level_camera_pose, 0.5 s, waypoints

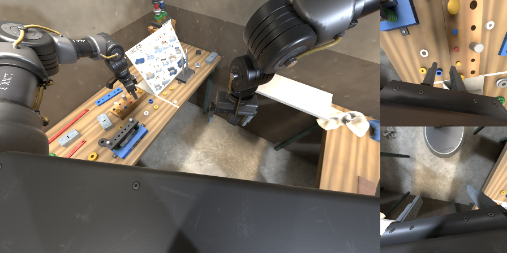R 133 401 245, 0 100 0, -99 0 12, 110. L -330 585 532, 1 100 0, -56 0 83, 32. Base. Camera 699, 0 88 48, 100 0 0
R533600311500600500401500512110 L418646383501600500444500583032 B500500500

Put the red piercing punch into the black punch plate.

L408654384500600500419500558028
